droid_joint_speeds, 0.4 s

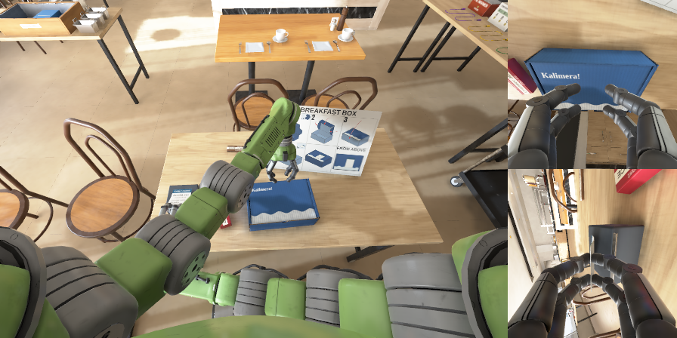R joints -80 22 14 45 86 89 68, 390 291 118, 91 4 -41, -41 -2 -91, 0, tips 19 -7 146, 18 5 145, -18 4 145, -18 -7 146. L joints -30 40 28 25 138 139 -105, 501 -102 162, -34 -3 -94, 10 -99 0, 35, tips 19 26 146, 18 -25 147, -18 -25 147, -18 25 147. Torso joints 774. Base. Head 0 57. Camera 103 1 828, 54 0 -84, 0 -100 0

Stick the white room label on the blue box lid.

[0.07, -0.24, 0.24, 0.30, -0.09, 0.06, -0.31, 1.00, 0.000, 0.008, -0.005, 0.000, -0.012, -0.009, 0.000, -0.011, -0.007, 0.000, 0.013, -0.009, 0.00, 0.00, 0.00, 0.00, 0.00, 0.00, 0.00, 0.72, 0.000, 0.000, 0.000, 0.000, 0.000, 0.000, 0.000, 0.000, 0.000, 0.000, 0.000, 0.000, 0.000, 0.000, 0.000, 0.000, 0.00, 0.00]
